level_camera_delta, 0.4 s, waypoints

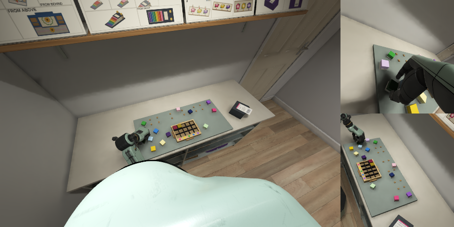R -199 764 354, 1 100 0, 35 0 94, 26, tips 19 25 149, 20 87 150, 8 53 89, -13 48 80. Base. Camera 826, 0 79 61, 100 0 0

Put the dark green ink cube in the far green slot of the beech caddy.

R500513500500500500489t500509500i500493500m500500500r500500499 B500500500
